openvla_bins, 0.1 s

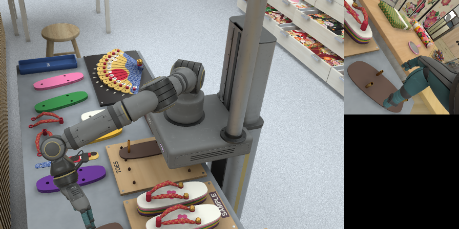R -242 287 1076, -4 81 58, 59 49 -64, 81, tips 12 -11 103, 18 89 104, 3 89 105. Base. Camera 984, 5 -80 -60

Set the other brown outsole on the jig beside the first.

128 133 132 128 128 128 255 128 128 128 128 128 128 128 128 128 128 128 128
